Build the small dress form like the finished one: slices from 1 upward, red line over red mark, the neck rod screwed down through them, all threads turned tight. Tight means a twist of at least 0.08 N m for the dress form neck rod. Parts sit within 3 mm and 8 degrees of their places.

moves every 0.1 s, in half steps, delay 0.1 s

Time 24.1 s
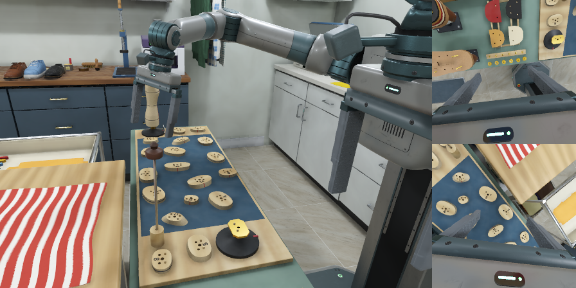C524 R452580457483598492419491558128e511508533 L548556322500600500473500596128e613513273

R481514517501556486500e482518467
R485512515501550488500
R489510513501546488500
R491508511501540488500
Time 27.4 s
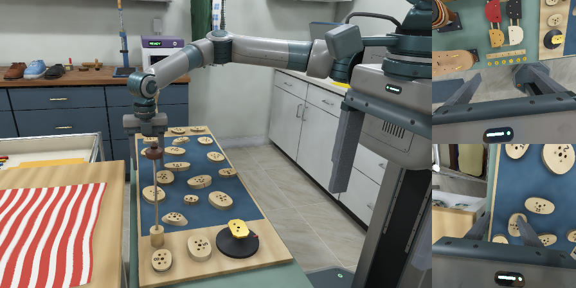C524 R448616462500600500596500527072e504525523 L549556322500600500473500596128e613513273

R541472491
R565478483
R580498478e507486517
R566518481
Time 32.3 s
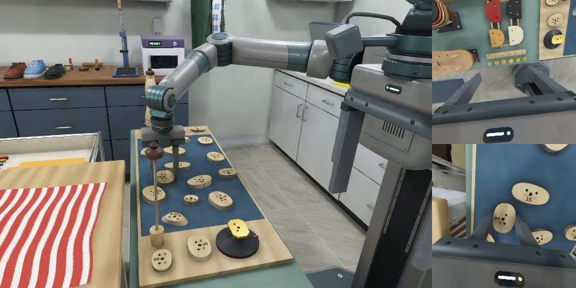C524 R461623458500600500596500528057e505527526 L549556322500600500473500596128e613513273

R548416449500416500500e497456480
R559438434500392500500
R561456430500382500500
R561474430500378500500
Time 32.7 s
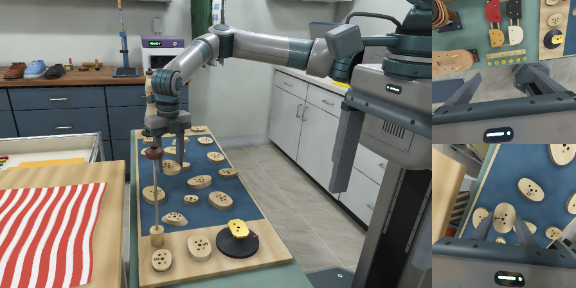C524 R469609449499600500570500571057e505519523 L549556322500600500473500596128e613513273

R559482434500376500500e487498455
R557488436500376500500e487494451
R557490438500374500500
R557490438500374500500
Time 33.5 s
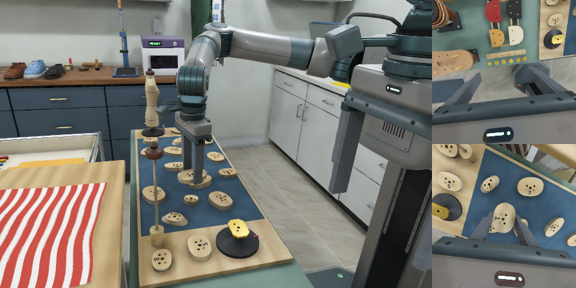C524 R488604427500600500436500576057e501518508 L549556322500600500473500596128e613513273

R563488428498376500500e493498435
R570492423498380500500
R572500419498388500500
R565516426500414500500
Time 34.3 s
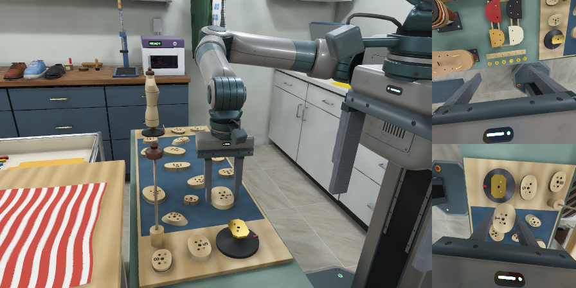C524 R507607404500600500402500481057e500522487 L549556321500600500473500596128e613513273

R504506502498500500500
R502500502
hold
hold
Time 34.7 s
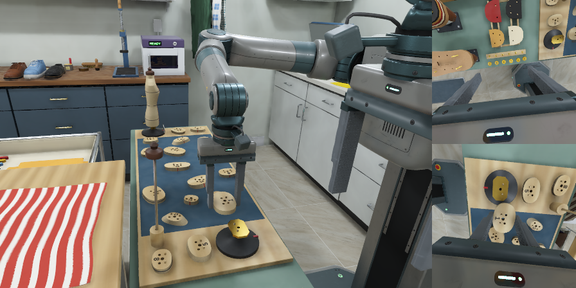C524 R508609404500600500402500481057e500523487 L549556322500600500473500596128e613513273

R514482469500498500500
R528472438500494502500e507484430
R540484413500492502500e511490405
R542508415500490502500
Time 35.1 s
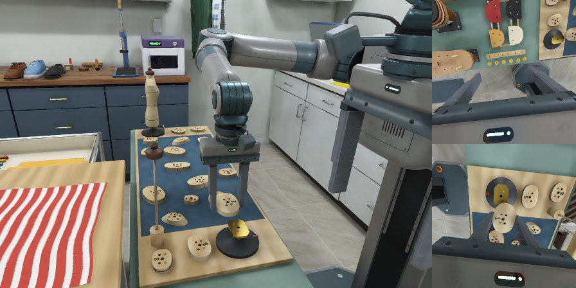C524 R510606398500600500402500479057e500522483 L548556322500600500473500596128e613513273

R534526440
R520526467
R509516491
hold
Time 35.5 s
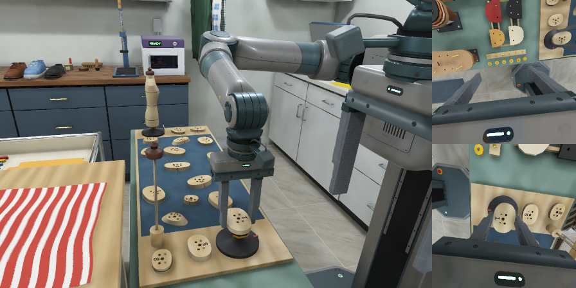C524 R515610387500600500403500475057e502524469 L549556322500600500473500596128e613513273

R502500502500500500500
hold
hold
R502500502
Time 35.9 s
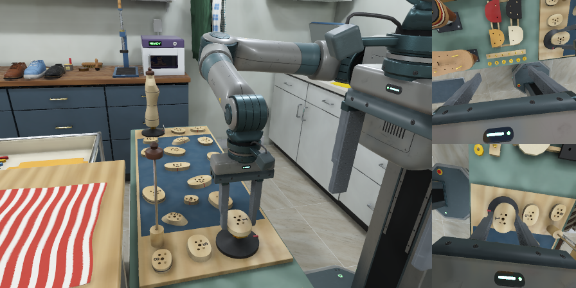C524 R515611387500600500403500475057e502524469 L549556322500600500473500596128e613513273

R502502502
R502504502
R502506502
R502508502
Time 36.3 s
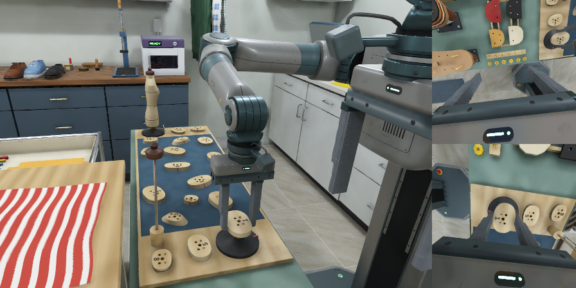C524 R515611387500600500403500475057e502524469 L549556322500600500473500596128e613513273

R502508502
R502506502
R502504502
hold
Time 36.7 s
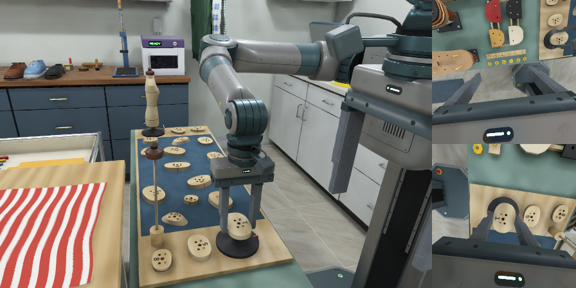C524 R515613387500600500403500475057e502525469 L549556322500600500473500596128e613513273

hold
R502502502500500500514
hold
hold
hold
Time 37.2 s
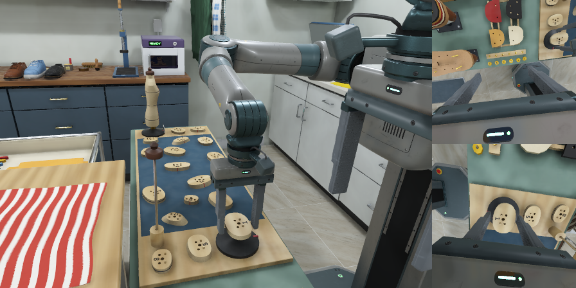C524 R515613387500600500403500475071e502526469 L549556322500600500473500596128e613513273

R499482512500498500500
R496456530500496500500
R482438561500492500500
R467442598500484500500e489464601
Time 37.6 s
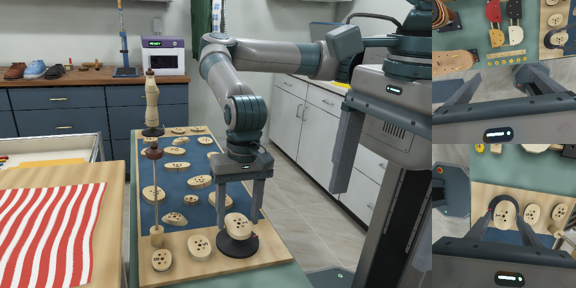C524 R514608391500600500404500473071e501522473 L549556321500600500473500596128e613513273

R453462627500478500500e491472626
R444482642500472500500
R442500646500466500500
R440508646500462500500
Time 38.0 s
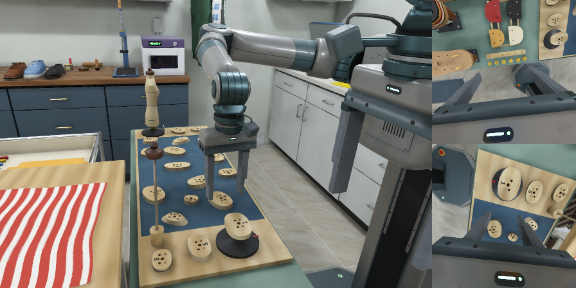C524 R505604413500600500409499459071e500519497 L549556322500600500473500596128e613513273

R440514646502460500500e516514636
R438516646502460500500e525514634
R437516646502458500500e531512627
R437514646500456500500e537516623
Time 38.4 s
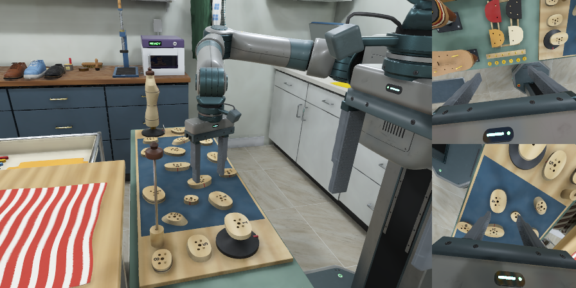C524 R496606435500600500419500441071e502521515 L549556322500600500473500596128e613513273

R438512644500456500500e542512615
R438512644500456500500e546512610
R438512644502456500503e547516600
R438512644502458500500e549514594
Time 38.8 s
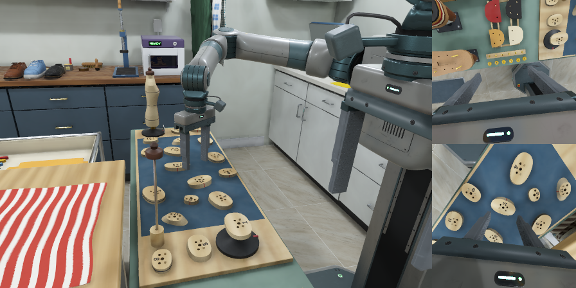C524 R485608459500600499437500422071e510523537 L549556322500600500473500596128e613513273

R436510644502460502500e546514579
R436512644500464502500e549512576
R436514644500468502500e544514563
R438516642500472500500e540516555
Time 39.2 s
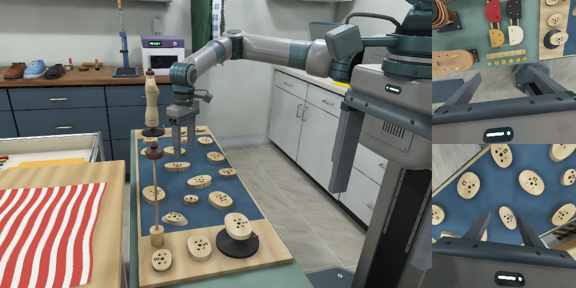C524 R474611484500600500457500410074e518525552 L549556322500600500473500596128e613513273

R445518628502478500500e531514540
R456520605
R471520574502494502500
R483518547
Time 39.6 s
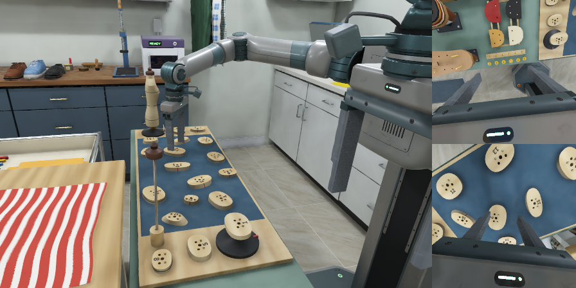C524 R464615506501600500468500405074e526528562 L548556322500600500473500596128e613513273

R492512526
hold
hold
hold
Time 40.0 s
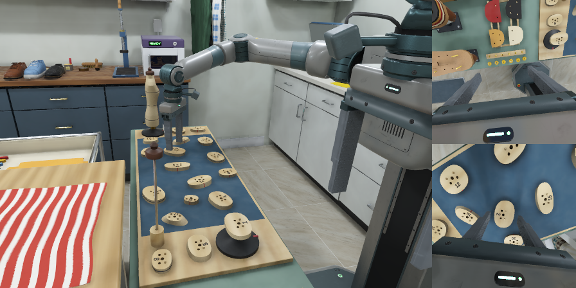C524 R463617509500600500468500405074e526529563 L549556322500600500473500596128e613513273

hold
hold
R502498498
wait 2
R502510498
R502524498
R502532498
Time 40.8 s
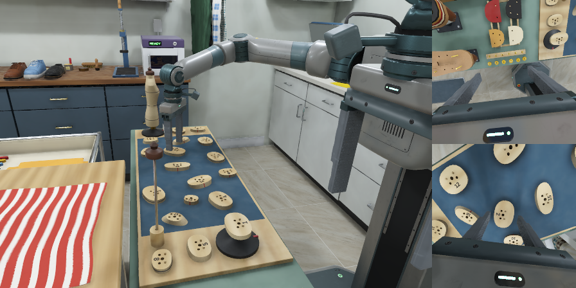C524 R463617509500600500468500405074e526529562 L549556322500600500473500596128e613513273

R502532500
R502524500
R502518500
R502508500
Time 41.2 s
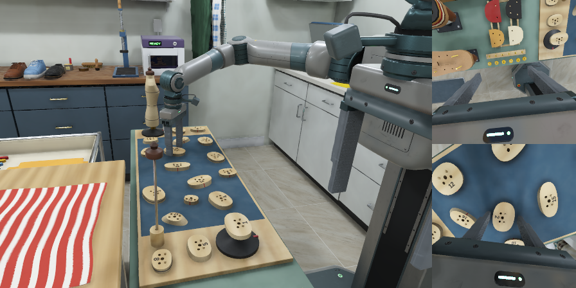C524 R463623509500600500468500405074e525532562 L548556322500600500473500596128e613513273

R502504500
hold
R502500500500500500479
hold
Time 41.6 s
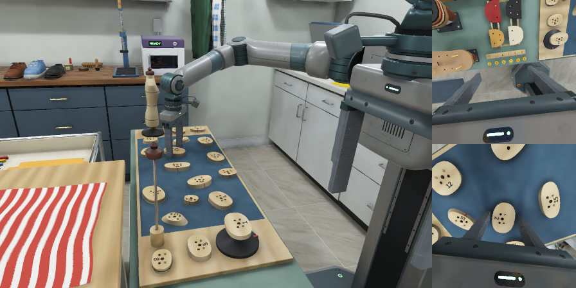C524 R463624509500600500468500405074e525532562 L549556322500600500473500596128e613513273

hold
R502498500
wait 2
R507466488
R514434471500502500500e498470496 Le494500502
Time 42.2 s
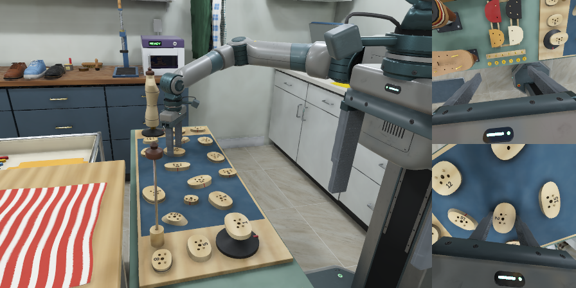C524 R463624509500600500468500405058e525532562 L549556322500600500473500596128e613513273

R531412434500510500500e491458487
R545414401500518500500
R557436374500526500500
R562454360500530500500
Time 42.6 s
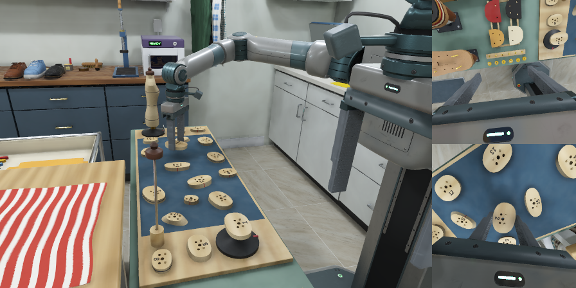C524 R468611497499600500462500407058e523526558 L549556322500600500473500596128e613513273

R565472354500534498500e449480428
R567480352498536498500e444480414
R567484352498540498500e444484408
R567488352498542500500e445486398
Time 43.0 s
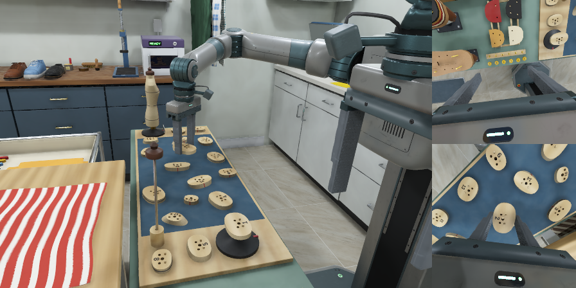C524 R478606472500600501444500417058e514522545 L548556322500600500473500596128e613513273

R567488352498544500500e448490392
R567488352498546500500e450488382
R566486354498546500500e455488374
R566486354500544500500e459488367
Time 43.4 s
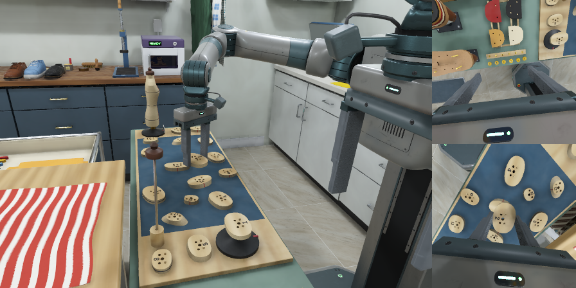C524 R489604447500600500425500434058e506520526 L549556322500600500473500596128e613513273

R566486354500542500500e466490361
R566488354500540500500e472494356
R566490354498538500500e482492356
R564492354498536500500e491494351
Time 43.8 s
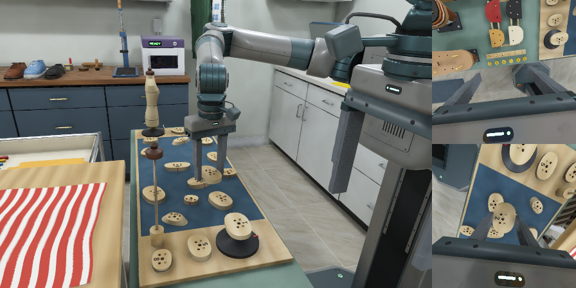C524 R500602422500600501411500455058e501518501 L549556322500600500473500596128e613513273

R564498354498532500500e499500350
R564504358498528500500e507506350
R555516382498518500500
R542526411498510502500
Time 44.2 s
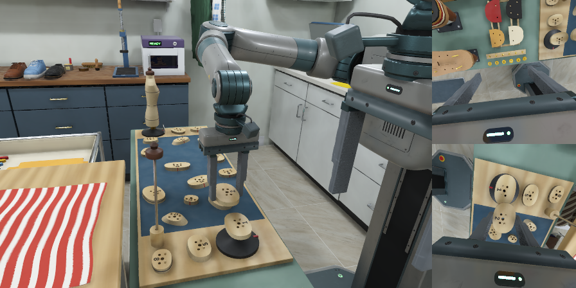C524 R510602400500600501404500470058e501517482 L549556322500600500473500596128e613513273

R526528448
R514524475498502500500
R505514492
R502506500
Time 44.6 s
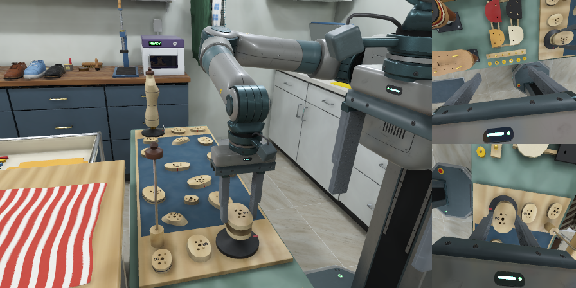C524 R515607387500600500403500475058e502521469 L549556322500600500473500596128e613513273

hold
hold
hold
hold
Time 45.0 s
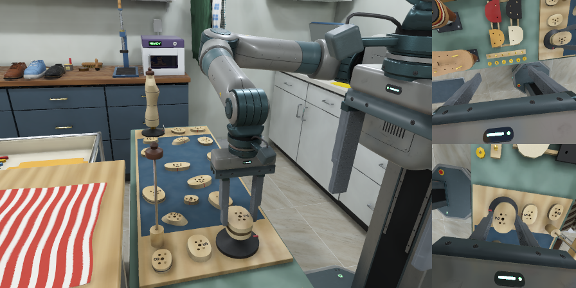C524 R516608387500600500403500475058e502521469 L549556322500600500473500596128e613513273

R500498504
R500498506
hold
hold
hold
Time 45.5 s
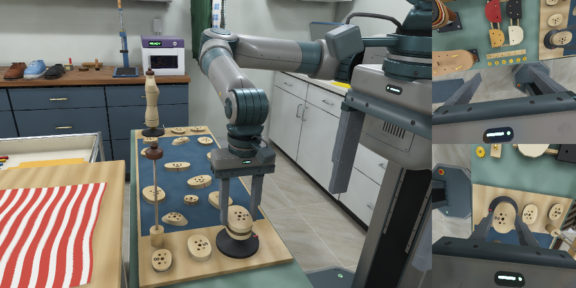C524 R515608387500600500403500475058e502521469 L549556322500600500473500596128e613513273

hold
R502502502
R502504502
R502508502
R500508502
R500508502
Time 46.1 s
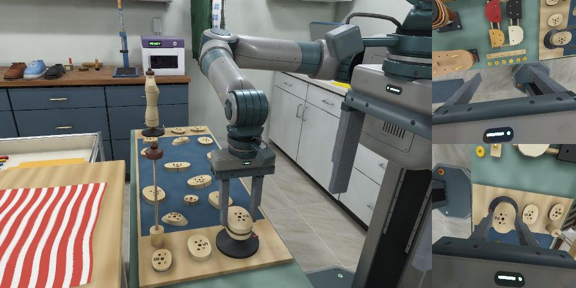C524 R515608387500600500403500475058e502522469 L549556322500600500473500596128e613513273

R502506502
R502504502
hold
hold
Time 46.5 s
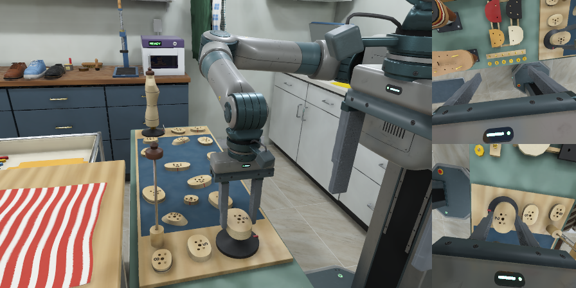C524 R515610387500600500403500475058e502523469 L549556322500600500473500596128e613513273

R502500502500500502514
hold
hold
hold
R499482510
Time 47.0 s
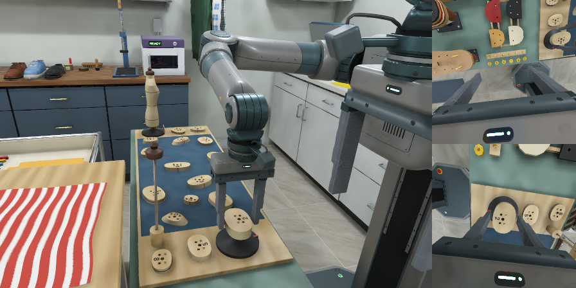C524 R515610387499600500403500475072e502523469 L549556322500600500473500596128e613513273

R497454520
R475436544498494500500
R447442574498490500500e492464580
R417466600500484498500
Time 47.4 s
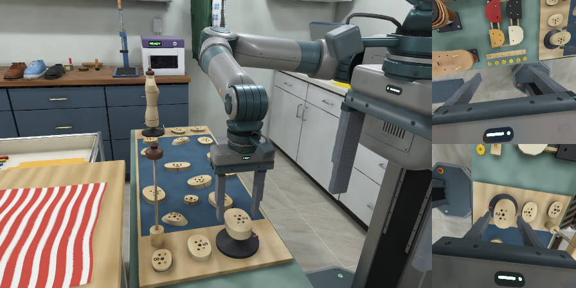C524 R513603391499600500404499473072e501518476 L549556321500600500473500596128e613513273

R398490613500478498500
R386508612500476500500
R380516608500474500500
R375518601502474502500e502522582
